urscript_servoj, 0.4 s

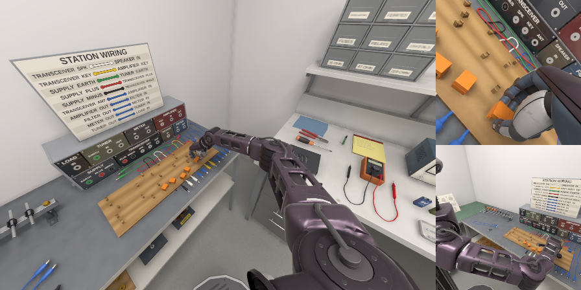R joints 66 39 -78 65 82 -42 -13, 625 -185 900, 1 1 -100, 83 56 1, 18, tips 14 24 104, 19 55 105, 5 54 105, -8 34 51, -17 33 46. Torso joints 725. Base. Head -28 42. Camera 126 -42 1453, 65 -35 -67, -47 -88 0
servoj([1.1478, 0.6775, -1.3582, 1.1316, 1.4365, -0.7368, -0.2260])
rq_move(198)
set_thumb([0.014, 0.024, 0.104])
set_index([0.019, 0.055, 0.105])
set_middle([0.005, 0.054, 0.105])
set_ring([-0.008, 0.034, 0.051])
set_little([-0.017, 0.033, 0.046])
set_torso([0.725])
set_base([0.000, 0.000, 0.0000])
set_head([-0.4897, 0.7345])

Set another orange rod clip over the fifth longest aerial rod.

servoj([1.2960, 0.6326, -1.4056, 1.2787, 1.1449, -0.8823, 0.3549])
rq_move(245)
set_thumb([0.013, 0.032, 0.102])
set_index([0.019, 0.051, 0.104])
set_middle([0.005, 0.049, 0.103])
set_ring([-0.008, 0.034, 0.048])
set_little([-0.018, 0.034, 0.043])
set_base([0.000, 0.000, 0.0002])
set_head([-0.4872, 0.7341])
